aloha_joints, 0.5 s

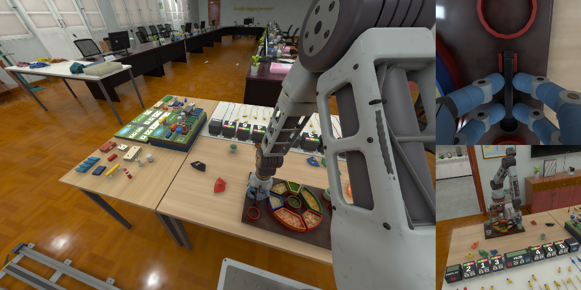R joints -18 43 128 1 9 -72, 630 129 42, 0 0 -100, 2 100 0, 8, tips 19 -11 146, 18 12 146, -18 11 147, -18 -11 147. Torso joints 496. Base. Head 15 42. Camera 245 212 674, 71 19 -67, 26 -97 0
[-0.315, 0.751, 2.237, 0.015, 0.153, -1.252, 0.06, 0.019, -0.011, 0.146, 0.018, 0.012, 0.146, -0.018, 0.011, 0.147, -0.018, -0.011, 0.147, 0.496, 0.000, 0.000, 0.000, 0.264, 0.740]

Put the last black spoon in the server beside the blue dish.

[-0.319, 0.672, 2.231, 0.011, 0.240, -1.226, 0.23, 0.019, -0.023, 0.147, 0.018, 0.025, 0.146, -0.018, 0.025, 0.146, -0.018, -0.025, 0.146, 0.496, 0.000, 0.000, 0.000, 0.265, 0.739]
